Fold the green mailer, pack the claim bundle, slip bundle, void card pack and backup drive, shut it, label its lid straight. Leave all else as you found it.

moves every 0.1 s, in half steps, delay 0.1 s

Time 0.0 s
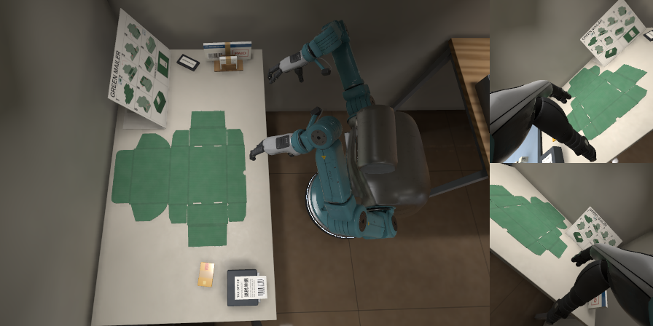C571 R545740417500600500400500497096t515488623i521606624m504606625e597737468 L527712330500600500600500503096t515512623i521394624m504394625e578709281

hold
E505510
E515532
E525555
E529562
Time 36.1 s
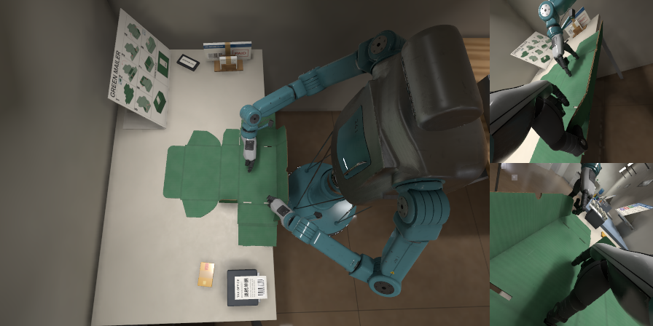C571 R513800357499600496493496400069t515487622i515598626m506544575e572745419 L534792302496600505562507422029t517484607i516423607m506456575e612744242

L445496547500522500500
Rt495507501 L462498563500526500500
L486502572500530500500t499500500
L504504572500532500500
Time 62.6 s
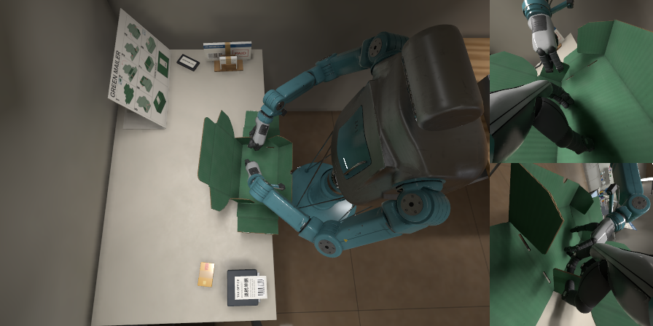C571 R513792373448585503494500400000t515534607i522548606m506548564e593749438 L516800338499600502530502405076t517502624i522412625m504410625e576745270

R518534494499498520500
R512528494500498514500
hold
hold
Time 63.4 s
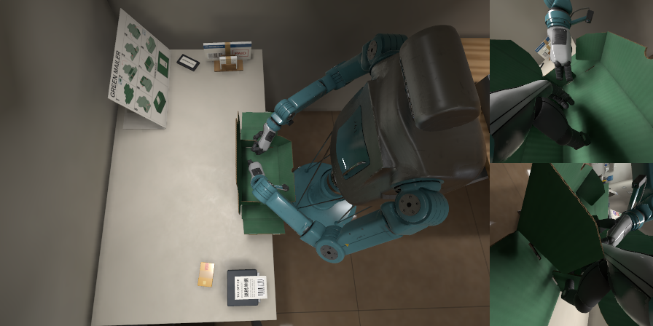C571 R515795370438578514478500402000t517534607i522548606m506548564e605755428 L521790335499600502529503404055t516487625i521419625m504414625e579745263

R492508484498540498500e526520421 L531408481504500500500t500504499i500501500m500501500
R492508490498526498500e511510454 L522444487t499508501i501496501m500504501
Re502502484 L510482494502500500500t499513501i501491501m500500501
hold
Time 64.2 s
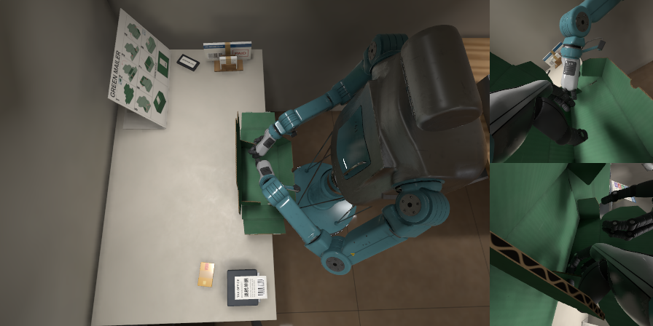C571 R514795368442578526460501408000t517534607i522548606m506548564e609758417 L525777333498600504530505405052t515487624i521420625m504419625e580743257

hold
L500500500
hold
R500506498498502500500 L514492496502498502500
R498510496496510498500e500502492 L558464488508496506500
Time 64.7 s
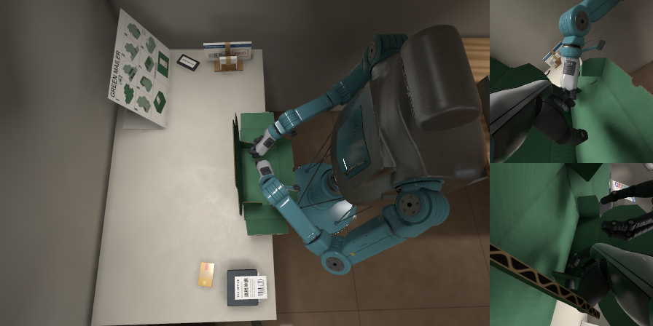C571 R513795368442577526460501409000t517534607i522548606m506548564e609758417 L526777333498600505530505405052t515487624i521420625m504419625e581743256

R496512494494516498500e496502488 L597448481514494512500
R496512494 L607470475516492512500
L597508473516492510500
L581542464514494508500
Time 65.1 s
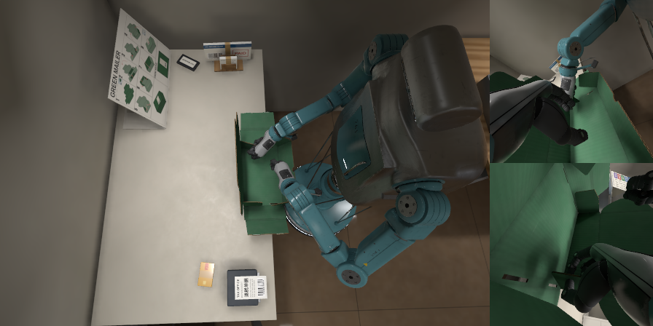C571 R513795367444578529453499412000t517534607i522548605m507548564e609758415 L545770329489598514534517407052t515487624i521420625m504419625e601743243

R498510502 L563562460510496506500
L535568463508498504500
L505562474506498504500
L474542489
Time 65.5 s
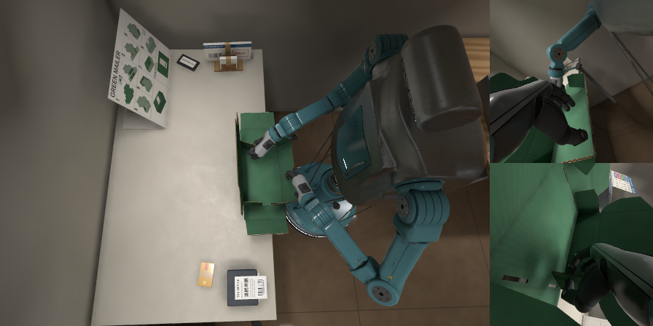C571 R513795367444578529453499412000t517534607i522548605m507548564e609758415 L555784321484596521535526410052t515487624i521420625m504419625e616739234

L454518499
Ri499496498 L446494503
L448482503
L454482503
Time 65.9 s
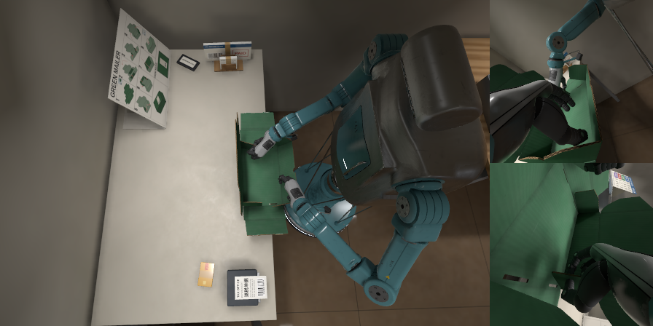C571 R513795367444578529453499412000t517534607i522548606m507548564e609758415 L546785321483596521535526410052t515487624i521420625m504419625e608740236

L464488503
L488496502
L510500500
L520502499
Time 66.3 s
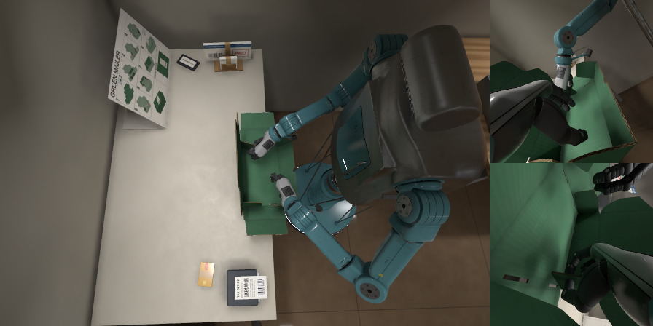C571 R513795367444578529453499412000t517534607i522548606m507548564e609758415 L542783321484596521535526410052t515487624i521420625m504419625e606740237

L520502499
L518504498
L516504498
L516504498
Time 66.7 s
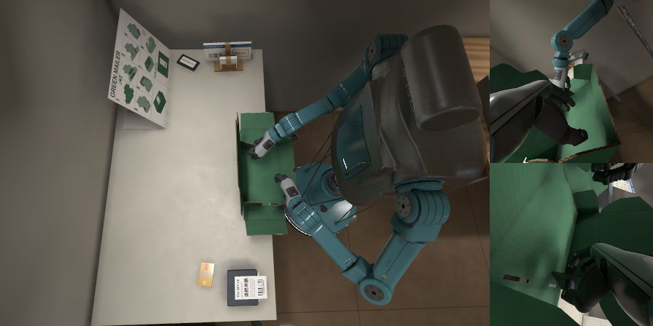C571 R513795367444578529453499412000t517534607i522548606m507548564e609758415 L546783321483596521535526410052t515487624i521420625m504419625e609739236

L518490496
L522450495502498498500e516488484
L513424480506492496500
L477442449514480494500
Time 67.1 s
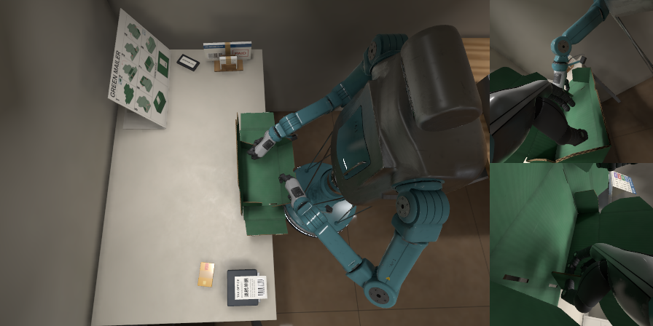C571 R513795367444578529453499412000t517534607i522548606m507548564e609758415 L550776320484596522537527411052t515487624i521420625m504419625e612736232

L446472425520470493500
L430486412524464491500
L434490410528464491500
L450498409532466497500e531460473
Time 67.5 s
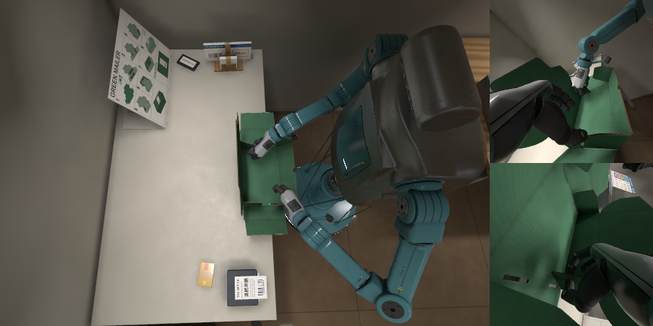C571 R513795367444578529453499412000t517534607i522548606m507548564e609758415 L539769304483593533557537426052t515487624i521420625m504419625e615726223

L468504409534466505500e562494498
L490512410536468511500e599546543
L508518410538470517500e616580585
L520520413539470521500e603584609
